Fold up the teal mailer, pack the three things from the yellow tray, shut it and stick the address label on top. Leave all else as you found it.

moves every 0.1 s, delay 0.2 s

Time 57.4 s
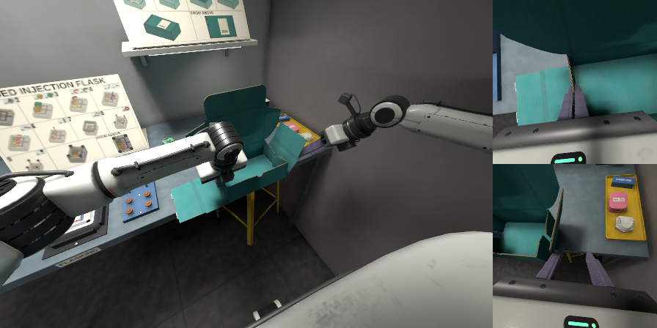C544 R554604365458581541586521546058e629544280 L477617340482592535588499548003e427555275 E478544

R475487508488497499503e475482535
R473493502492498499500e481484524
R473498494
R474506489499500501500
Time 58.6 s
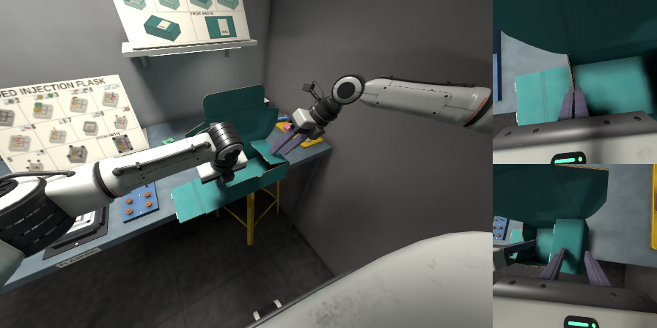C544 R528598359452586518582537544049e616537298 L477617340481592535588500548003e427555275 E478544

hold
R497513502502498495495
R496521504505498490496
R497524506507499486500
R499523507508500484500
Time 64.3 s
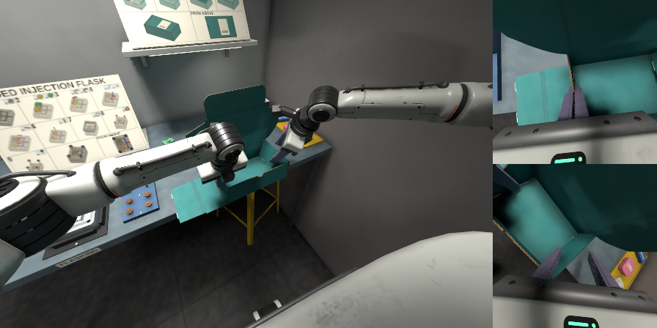C544 R527603367476587544529463588074e609532304 L478617340481592535588500548003e428555275 E478544

R492500507511479489500
R492502505511480489505
R492503506510482491500e495497503
R493506506509486493503
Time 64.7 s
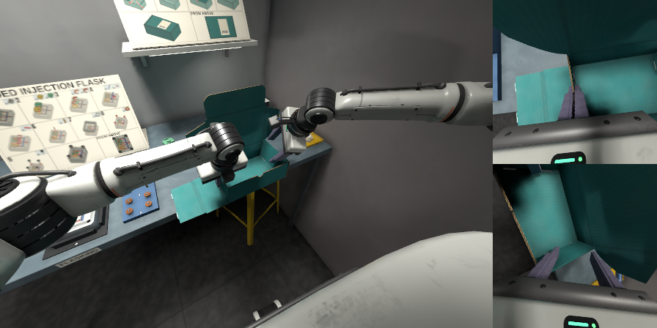C544 R524602368474583549493448585084e608532305 L478617340481592535588500548003e428555275 E478544

R495507506508490495500
R498508505506494496500
R502507506503497497500
R506506507
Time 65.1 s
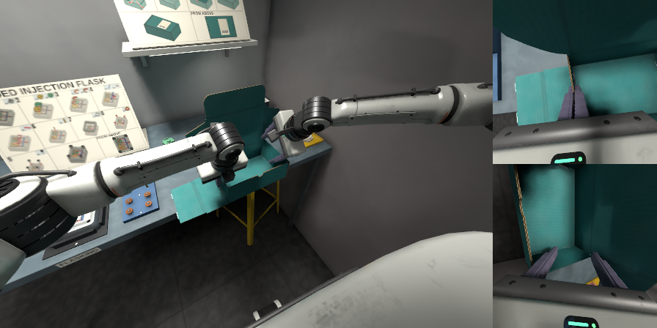C544 R521603370472580554473440575087e607531306 L478617340481592535587500548003e428555275 E478544

R509505508
R511505509500501499500
hold
hold
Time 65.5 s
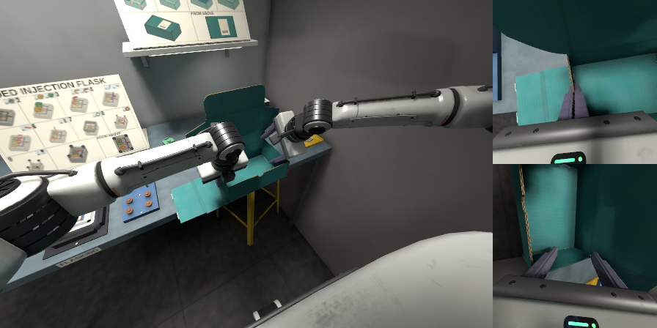C544 R521603370470578554470438573087e608532306 L478617340481592535587500549003e428555276 E478544

R509504508
hold
hold
R509510506
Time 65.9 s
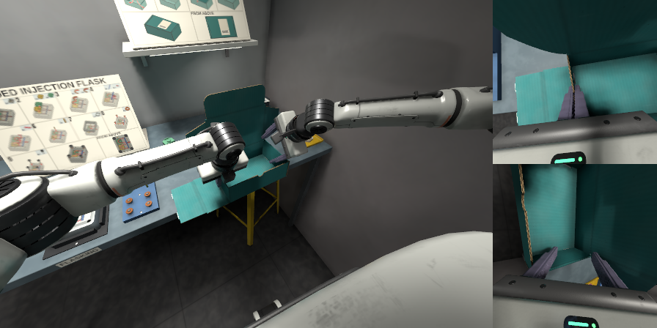C544 R521603370469578554471438573087e609532305 L478617340481592535587500549003e428555275 E478544

R509516505
R509522505
R510524504
R510519504
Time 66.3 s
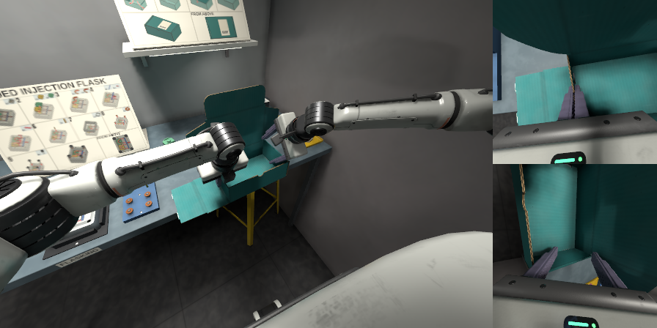C544 R522605371469578555471438573086e609533305 L478617340481592535587500549003e429555276 E478544

hold
hold
hold
R510521503
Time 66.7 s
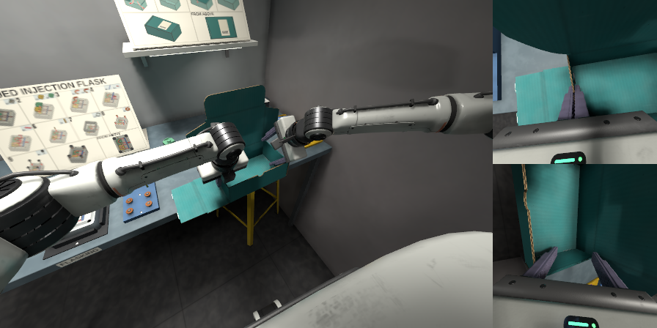C544 R522606371469577556471436571087e609534306 L478617341481592535587500549003e429555276 E478544

R510524503
R510525503
hold
hold
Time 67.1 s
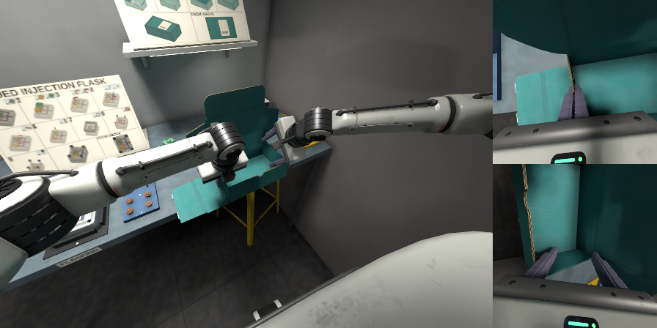C544 R522606371469576557471436571087e609534306 L478617341481592535587500549003e429555276 E478544

R511528502
R511531501
R512534500
R512536500
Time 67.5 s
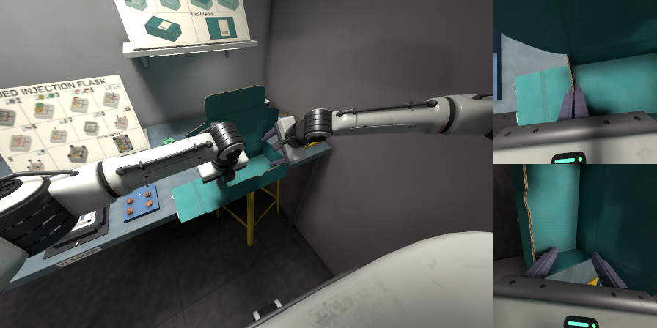C544 R522606371469576557471435570087e609535306 L478617341481592535587500549003e429555276 E478544

R512537499
hold
hold
R512533500493502495497
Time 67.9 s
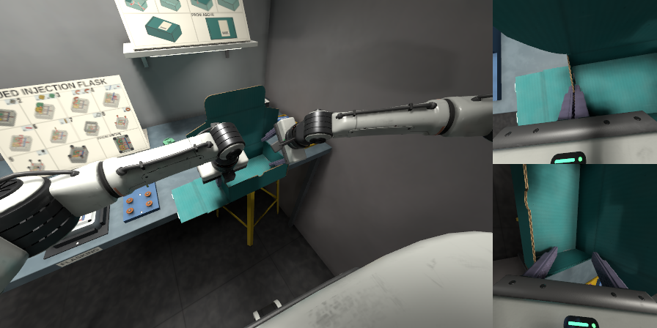C544 R522607372469575558471434570087e609535306 L478617341481592535587500549003e429555276 E478544

R512528500490502494504
R512524501488502493500e488490508
R512520501486502491490e485487510
R512517502486502490500
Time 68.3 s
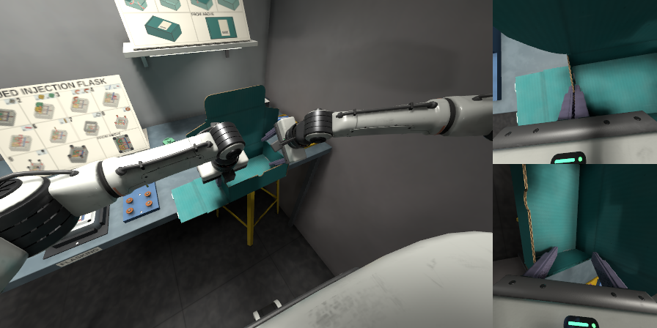C544 R521606371469576557471435570085e609535306 L478617341481592535587500549003e429555276 E478544

R512516501487501490500
R512520501490501491500
R512525500
R513530499
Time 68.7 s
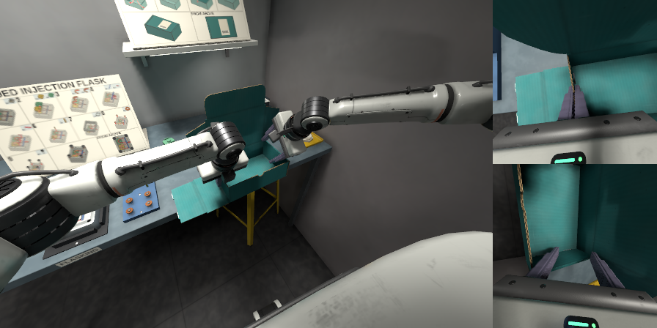C544 R522605371472582551469443576080e606531307 L478617341481592535587500549003e429555276 E478544

R513534498
R513535498
hold
hold
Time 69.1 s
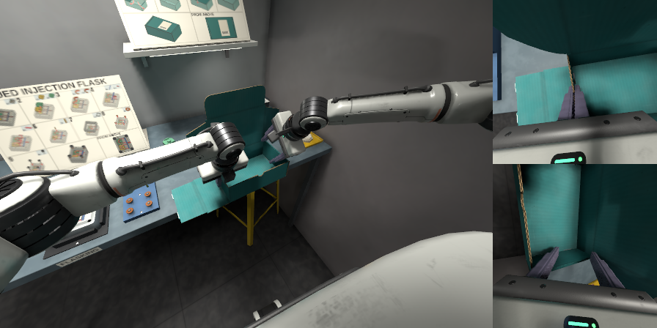C544 R522605372473582551468442575080e606531308 L478617341481592535587500549003e429555276 E478544

R514540497
R514545496
R515545496
hold
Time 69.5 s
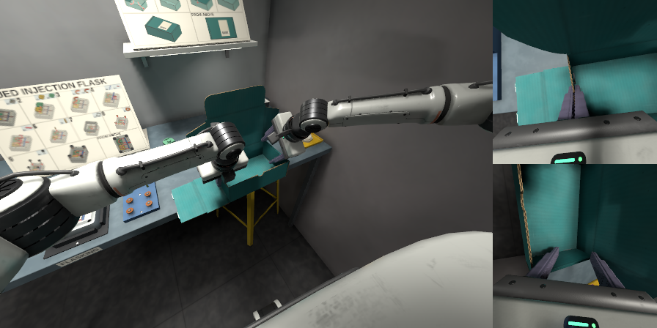C544 R521606372472580553469441574080e606531308 L478617341481592535587500549003e429555277 E478544

R515544495488501492509
hold
hold
hold
hold
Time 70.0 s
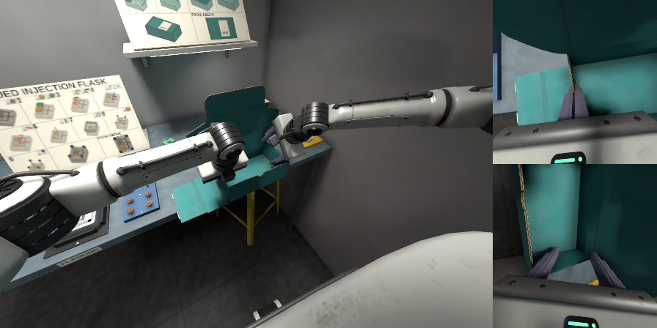C544 R521606372472579554469439573081e607532308 L478617341481592535587500549003e429555277 E478544

hold
R500505504499500500500 L500504504499500500500
hold
hold
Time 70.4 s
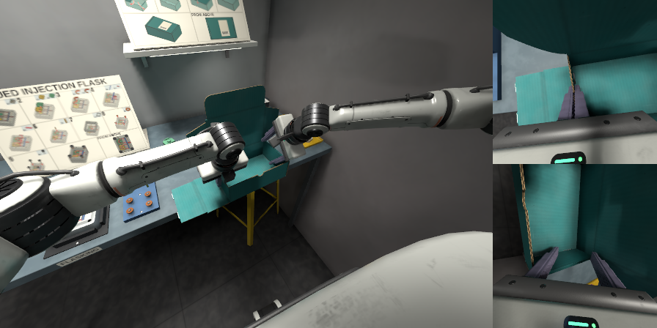C544 R522606371471579555470438572083e607532307 L478617341481592535587500549003e429555276 E478544

hold
hold
R502510498497500497500 L500503499
R503513497495500496500 L499502499
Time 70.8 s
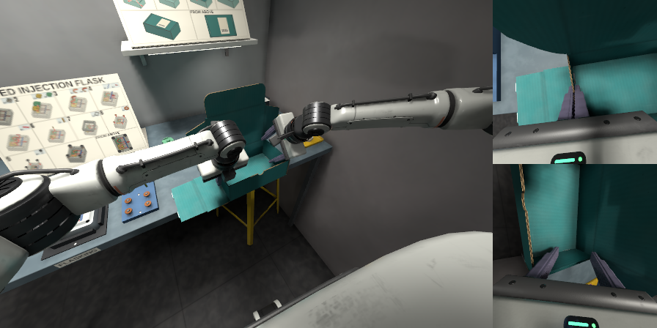C544 R521605371471578555470438572080e607532306 L478616341480592535587500549003e429554275 E478544

R504517496494501495500 L499501499
R505521496493501494500 L499500500
R507525495491501493500 L499500500
R508529494490500492500
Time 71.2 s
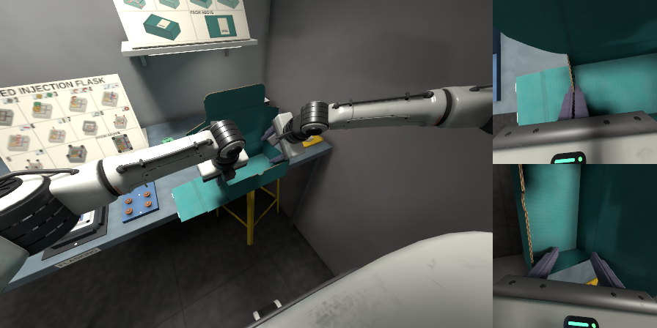C544 R521605371472579555469439572081e606532306 L478617341481592534587500549003e429554275 E478544

R509533493489500491500
R510536492488501490500
hold
R510536492487500492500
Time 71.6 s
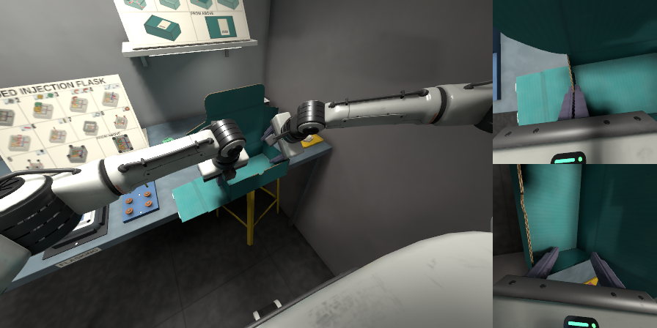C544 R521606372476580555467440573081e605532308 L478617341481592533587500550003e430554276 E478544

hold
hold
L498501501501501500510
L499501500501501500519
L499502500
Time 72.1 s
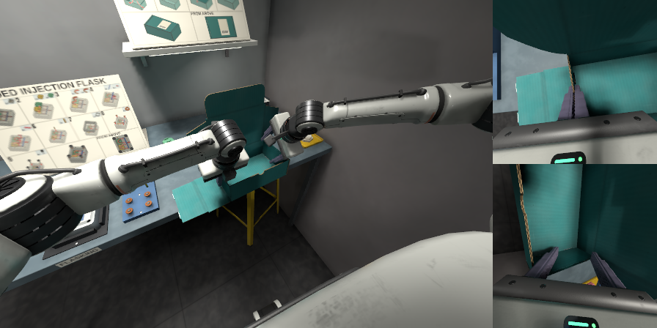C544 R522606372477580555467440573082e604531309 L478617341481592534587500550003e430554276 E478544

L499502500
hold
R508534494
hold
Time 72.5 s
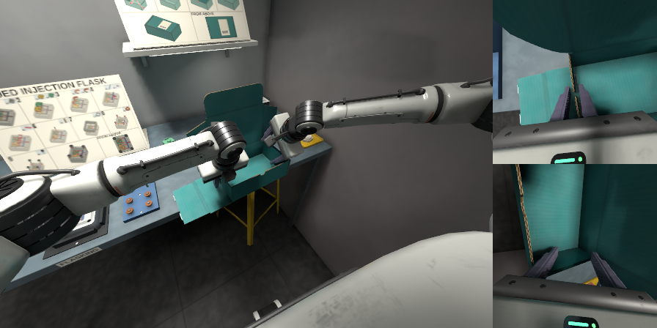C544 R522606372478581554465441573083e604531309 L478617341480592534587500550022e429555276 E478544

hold
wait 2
L500503503
L500504504
hold
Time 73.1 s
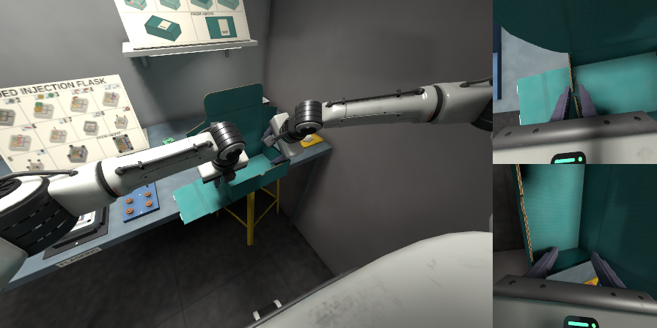C544 R522606372478581554464442573083e604531309 L478617340481592535587499549022e429555276 E478544

hold
R505525496490500499510 L501497502499500500503
R503516498493499502503 L502489501499500500506
R501506499495499504500e503498497 L503481499
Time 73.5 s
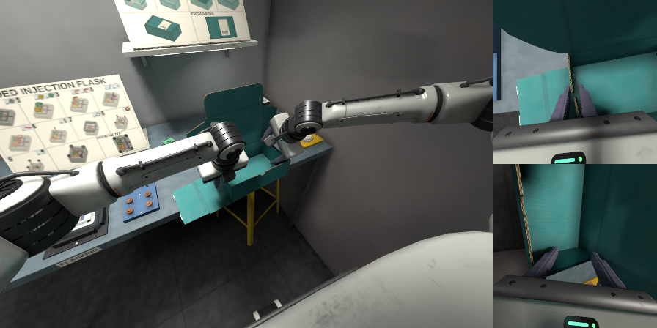C544 R522606372478581554464442573083e604531309 L478617341481592535587499549022e429555276 E478544

R499498500496500505497e504496496 L502477498500500500509
R502494498492506506500 L501475496
R506492496488512507494 L499475492500500501500
R508496496487517508500 L495481485501500501500
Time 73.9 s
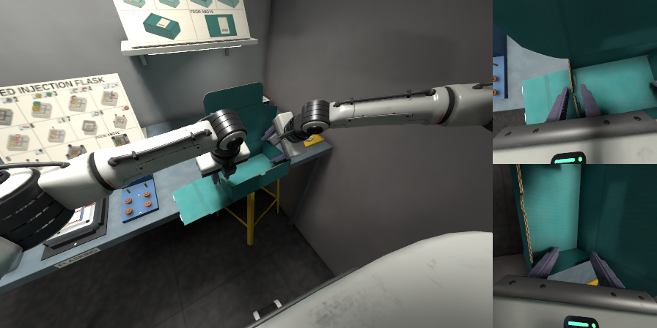C544 R522605371471580553467440573080e607531305 L479609339481592534587500549031e429551275 E478544

R509500497488521510489 L491490479502499501500
R510503497488522510500 L489497476503499502500e481498494
R509502497488522510491 L489500474502499502497e482497494
R508504496489523509500 L489501474502499502500e484500494
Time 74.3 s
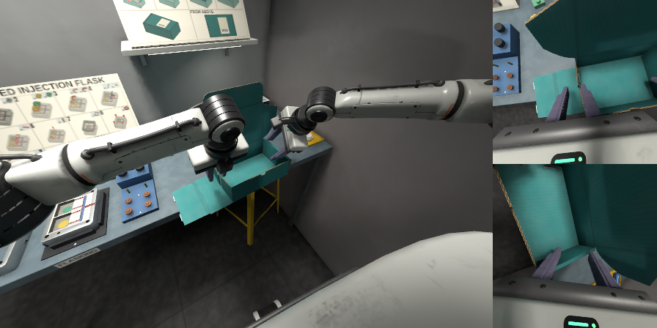C544 R525603370473585546494451587069e608531304 L477601333480591536587500549031e424548274 E478544

R507507495489523508490 L488501475502499502495e484495494
R506507494489523507500 L489503475502500502500e485489494
R505507494490523507491 L490506475502500502500e486488494
R503508496490524507500 L491510475502499501500e489494494
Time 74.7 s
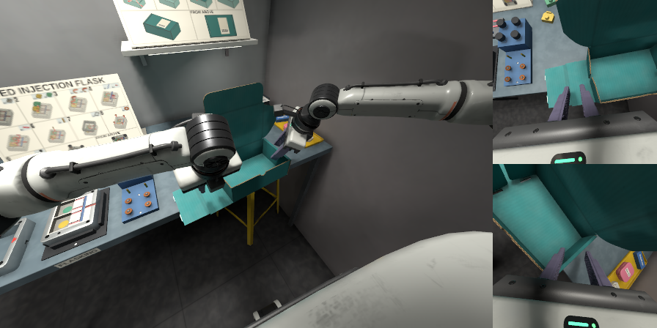C544 R529605368475588540531468590050e609532304 L472601322477589540586500550026e416546271 E478544

R500509498490524506491 L492512476502499501497e491501495
R497508499491523506500 L493515478502499502500e495499498
R497507499492522506495 L494517479502499502500e499497500
R498506499493519505500 L495518480503499502500
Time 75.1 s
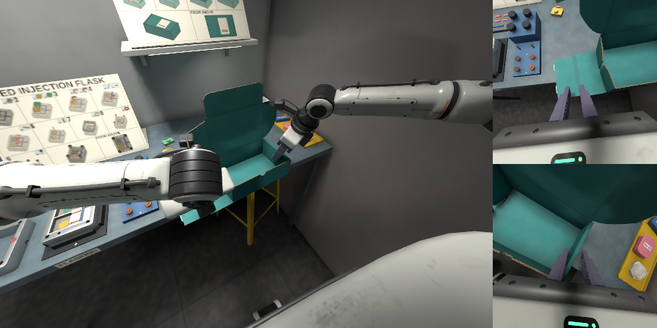C544 R530608366479591535560484578032e607532305 L468604312475587543586500551023e411544269 E478544

R498507499494515503495 L495518480502499502500e499505500
R498511499496509502500 L496517483502499501500
R499514499499503501478 L497513486502500501497
R501510500 L498511488501500501500e502503501
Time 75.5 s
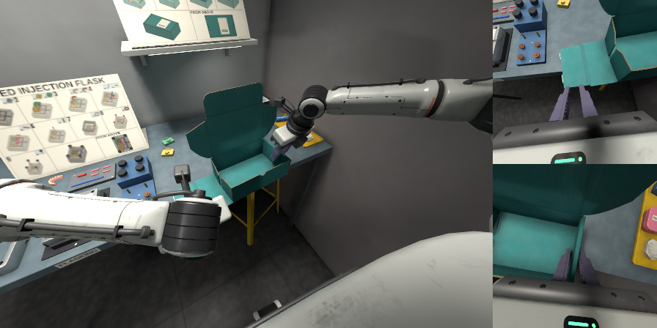C544 R529611366482594530583499555022e604532308 L466612302472584547585500552023e410544269 E478544

R501507500500500500500 L498509491e502498501
R501512500 Le502497501
R501517500e498504502
R501522499
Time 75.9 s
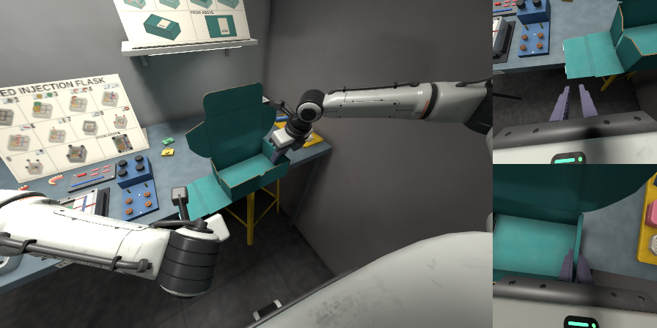C544 R528614366482594529585500553009e603533309 L464617297471582549585500552020e411546269 E478544

R501526499
R501527499
hold
R502524498 L500501502
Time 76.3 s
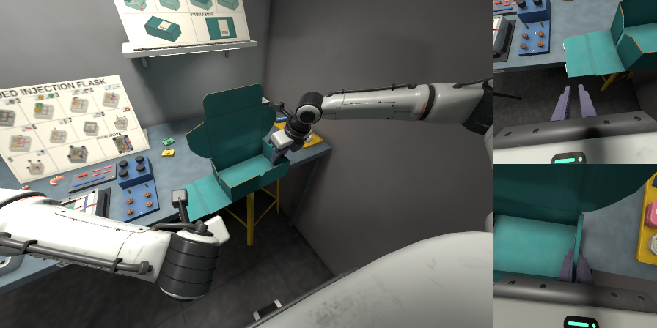C544 R528614367482593531585499553010e603533310 L464617297471582549585500552020e411545270 E478544

hold
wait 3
L499500502
hold
hold
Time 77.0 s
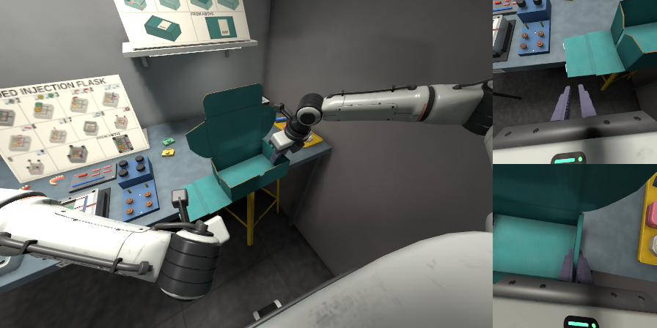C544 R528615367481593531585499553009e603533310 L464617297471582549585500552020e411545270 E478544

hold
L496511505
L492521509
L490526512
L489526513
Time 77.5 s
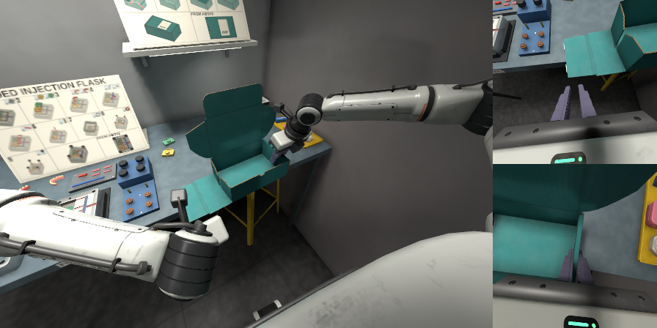C544 R528615367481593531585499553009e603533310 L464617297471582549585500552020e410545270 E478544

L488523516500500500500
L489520518
L490517517
L493513515
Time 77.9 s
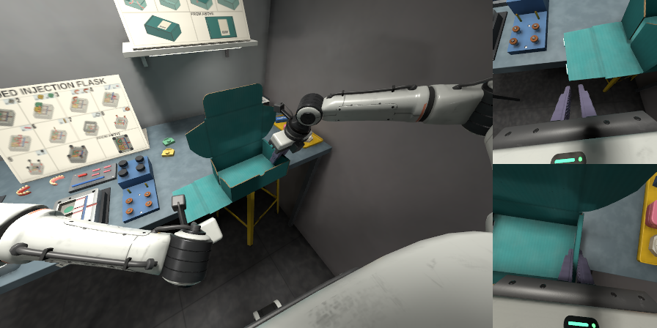C544 R528615367481593531585499553009e603533310 L459629302470582549585500552020e407550268 E478544

L497497510
L500480506500500500506e500486501
L503471505500500499500e499479501
L506468506501500497518
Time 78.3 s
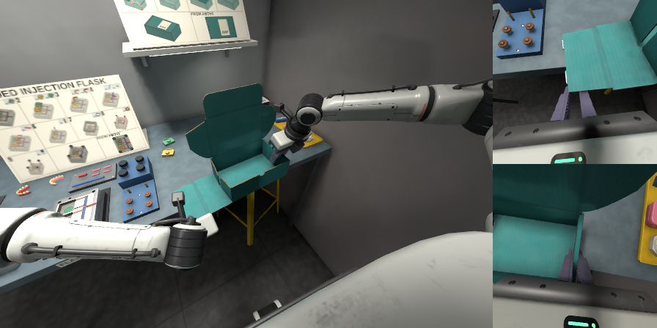C544 R528615367481593531585499553009e603533310 L456632308470582549585500552020e406552266 E478544

L509469508503500495500
L512470510504500493519
L515472513505499491500
L517474515505499490507
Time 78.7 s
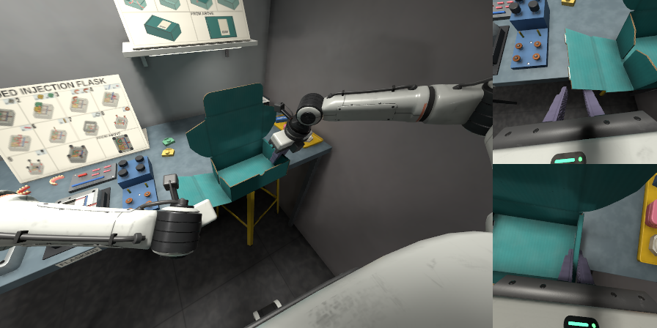C544 R528615367481593531585500552009e603533310 L458619310474582551585495552038e404544266 E478544

L518474516503500490500e498489498
L517474516501501490500e497487497
L514474518497502490500
L510475521493503490500
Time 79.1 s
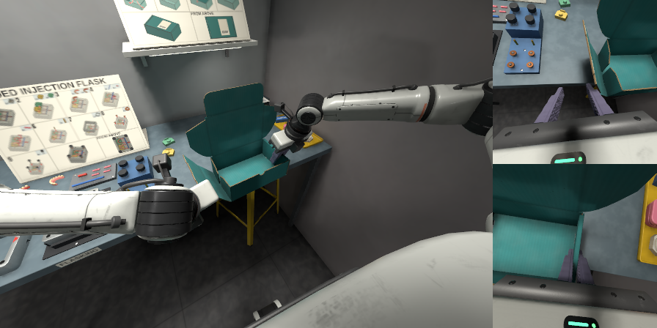C544 R528615367481593531585500552009e603533309 L464608314484581556584481552058e402540265 E478544

L507480525492503490500
L507487527493503490503
L513493525496502493500
L521498521
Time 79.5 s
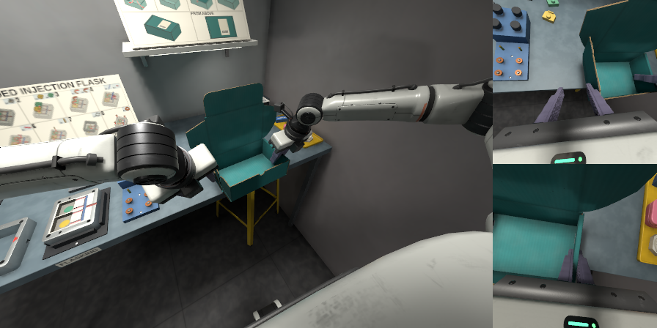C544 R528615367481593532585500552009e603533310 L470596321497586551582472550058e400536263 E478544

L525506518500500499497
L523512516502500498490
L520517514503500496500
L517519512503500495500e506511504
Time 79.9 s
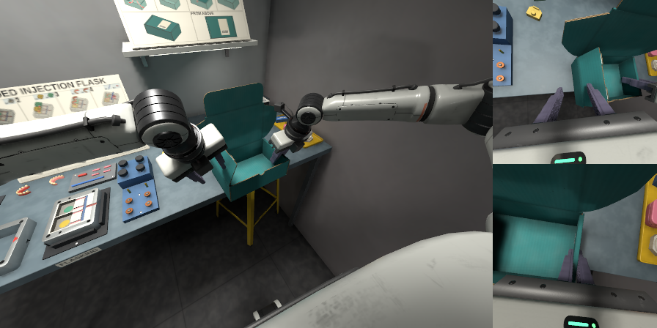C544 R528615367481593531585500552009e603533309 L477593331505588547580469550060e406537267 E478544

L511514508
hold
hold
hold
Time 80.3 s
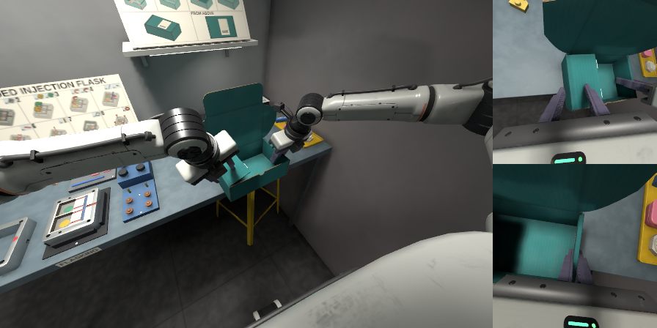C544 R528614367481593532585499552009e603533310 L484599335510586550579462549050e410541269 E478544

L500504502
hold
hold
hold
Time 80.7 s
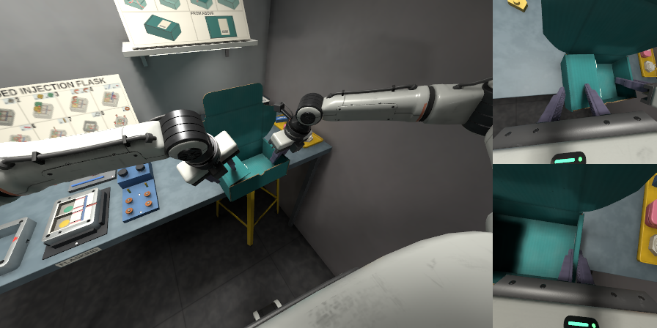C544 R528614367481593532585499552009e603533310 L484599335510586550579462549050e410541269 E478544

L499511504496501505495
L499519507493502510500
L497521507491501514500
L495519505491500515497
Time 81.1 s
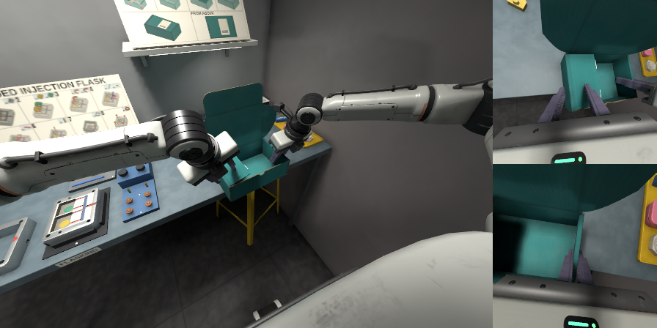C544 R528614367481593532585499552009e603533310 L485600335509587549580465549051e411541270 E478544

L494520505491500515500
L494522505491500514495
L493524504493500509500
L493523502495500505500
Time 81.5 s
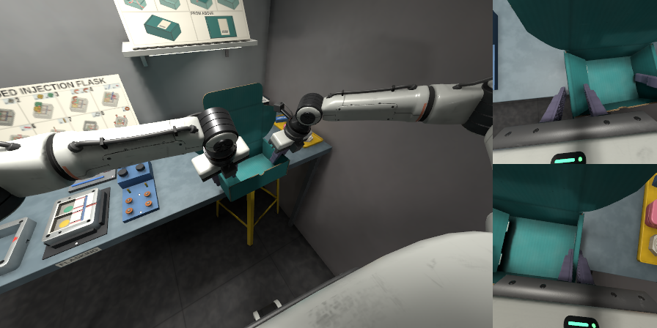C544 R528614367481593532585499552009e603533310 L483608337491592538585488551045e424540275 E478544

L495515502
hold
hold
L497504501499500501460
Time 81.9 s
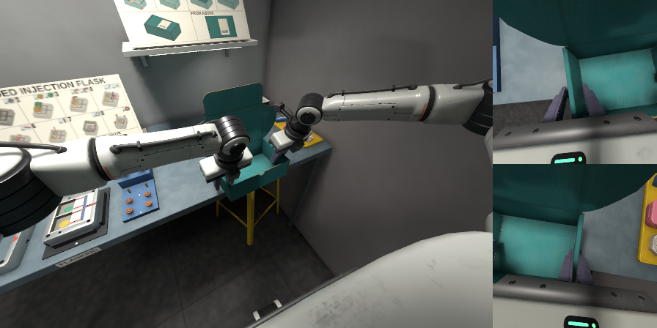C544 R528614367481593532585499552009e603533310 L481615338482593531586499551040e430543277 E478544

hold
hold
hold
hold
L495504500499499501500
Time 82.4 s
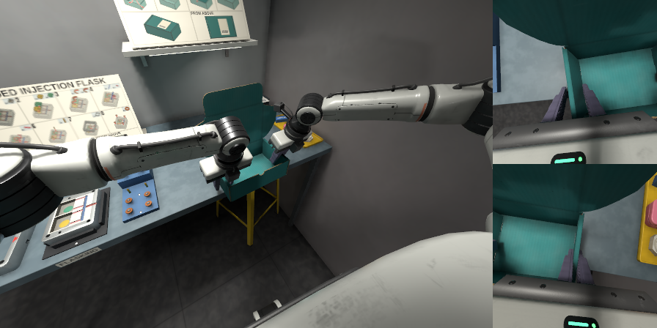C544 R528614367481593532585500552009e603533310 L481615338483593531586499551038e430543277 E478544

hold
L498504503
L500503504
L498502504
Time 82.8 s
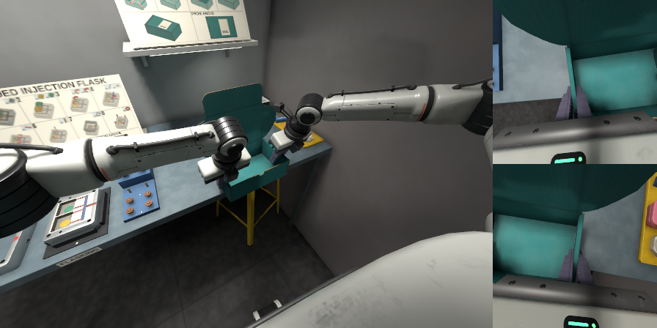C544 R528615367481593532585500552009e603533310 L480615337482594531585499552010e429543277 E478544

L498501504
L498501504
L498501503
hold
hold
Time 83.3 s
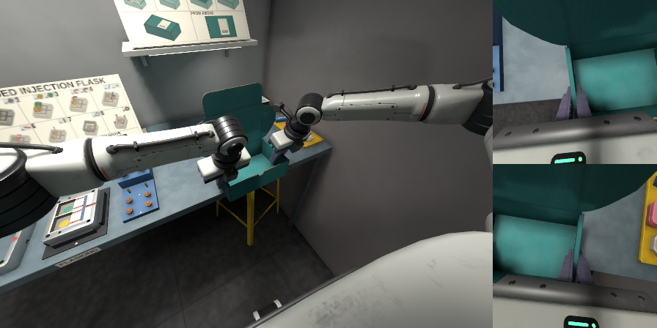C544 R528614367481593531585500552009e603533310 L480615337482594530586500552009e429543277 E478544

L498505502e498499500
L498510501e497501499
L498515500e498504500
L498520498
L498525497
L498529496
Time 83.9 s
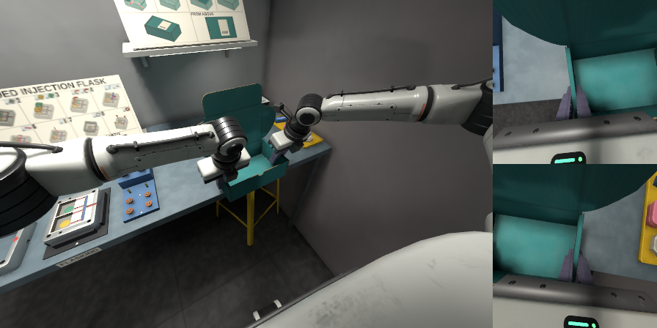C544 R527615367481593531585500552009e603534310 L480615337482594530586500552009e429543277 E478544

L498528496
hold
L497523497
hold
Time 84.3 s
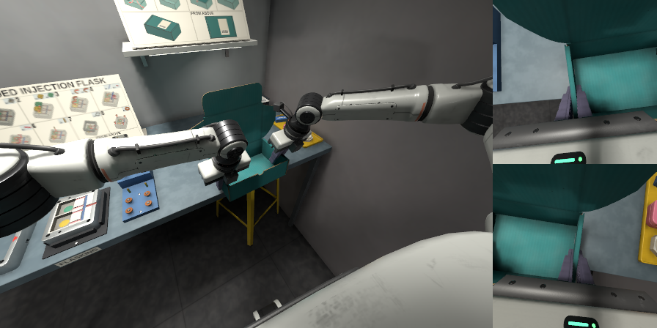C544 R527614367481593531585500552009e603533310 L480616337482593531586499552010e429543277 E478544

hold
L498517498498500500510
L498511499498501500517
L499506499
L503500502499501498509
